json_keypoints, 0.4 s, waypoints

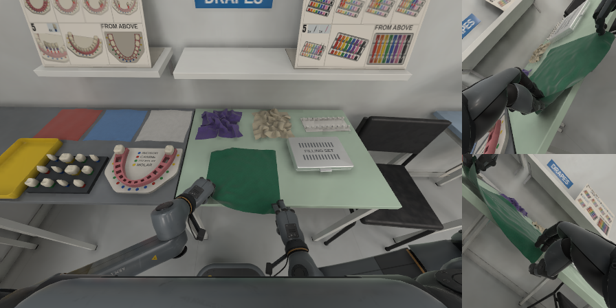R 336 -173 783, 58 -3 -82, 82 10 57, 39, tips 17 19 123, 26 75 125, 6 75 124, -13 40 67. L 394 83 829, 31 -4 -95, -81 51 -28, 0, tips 15 -39 124, 24 -52 125, 6 -53 126, -14 -43 56. Base. Head 0 52. Camera 125 0 1421, 61 0 -79, 0 -100 0
{"right": {"points": [266.5, -169.1, 881.4, 311.7, -175.9, 766.7, 359.5, -170.3, 800.1], "thumb": [16.6, 19.4, 123.4], "index": [26.1, 74.6, 124.7], "middle": [5.6, 74.6, 124.4], "ring": [-13.1, 40.3, 66.8]}, "left": {"points": [357.1, 87.3, 943.4, 385.7, 87.9, 826.4, 401.9, 77.7, 832.0], "thumb": [14.7, -38.9, 124.5], "index": [23.9, -51.7, 125.3], "middle": [5.6, -53.1, 125.6], "ring": [-13.6, -43.3, 56.0]}, "base": [0.0, 0.0, 0.000], "head": [0.001, 0.909]}

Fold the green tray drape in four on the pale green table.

{"right": {"points": [244.7, -159.9, 849.3, 316.8, -169.7, 748.0, 359.5, -160.7, 800.5], "thumb": [16.6, 15.4, 123.5], "index": [26.3, 78.1, 124.7], "middle": [5.6, 78.9, 124.4], "ring": [-13.1, 40.3, 67.3]}, "left": {"points": [357.2, 87.5, 943.4, 385.7, 88.0, 826.4, 402.0, 77.8, 832.1], "thumb": [19.2, -59.0, 116.8], "index": [22.9, -40.1, 121.3], "middle": [5.6, -43.4, 120.6], "ring": [-13.4, -43.4, 56.0]}}
